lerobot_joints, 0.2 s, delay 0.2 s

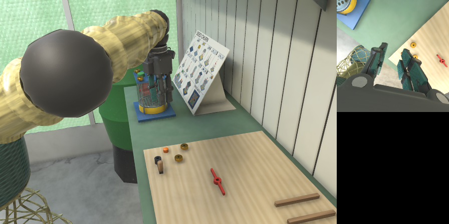R joints 124 40 70 109 -65 -85 45, 670 -116 180, 0 0 -100, 32 -95 0, 36. Torso joints 527. Base. Camera 446 -900 555, 26 84 -47, 94 -33 -6
{"j1.pos": 123.9, "j2.pos": 40.1, "j3.pos": 70.1, "j4.pos": 109.3, "j5.pos": -65.2, "j6.pos": -84.7, "j7.pos": 45.0, "grip.pos": 32, "t1.pos": 526.7, "forward.pos": 0.0, "left.pos": 0.0, "turn_left.pos": 0.0}

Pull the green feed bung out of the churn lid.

{"j1.pos": 126.5, "j2.pos": 30.1, "j3.pos": 72.6, "j4.pos": 103.5, "j5.pos": -59.4, "j6.pos": -85.5, "j7.pos": 58.0, "grip.pos": 32, "t1.pos": 527.6, "forward.pos": 0.0, "left.pos": 0.0, "turn_left.pos": 0.0}
